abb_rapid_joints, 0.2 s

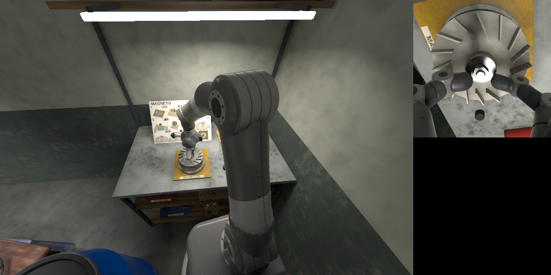R joints -5 19 7 112 -18 57 22, 536 92 111, 0 0 -100, 91 -41 0, 23, tips 0 -24 158, 30 124 157, 0 22 160, -30 122 159. Torso joints 629. Camera 20 136 751, 69 -18 -71, -25 -97 0
MoveAbsJ [-5.1,19.1,6.8,112.4,-18.0,56.8,22.1], vmax, fine, tool0;
g_MoveTo 23.2;
Set_thumb [0.0,-24.5,157.7];
Set_index [30.3,124.3,157.3];
Set_middle [0.0,22.1,160.1];
Set_ring [-30.3,122.3,159.1];
Set_torso [629.4];

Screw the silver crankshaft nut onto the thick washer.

MoveAbsJ [-5.9,19.7,6.9,111.4,-18.3,57.2,22.9], vmax, fine, tool0;
Set_thumb [0.0,-24.9,157.6];
Set_index [30.3,123.6,157.4];
Set_middle [0.0,21.7,159.7];
Set_ring [-30.3,125.6,155.9];
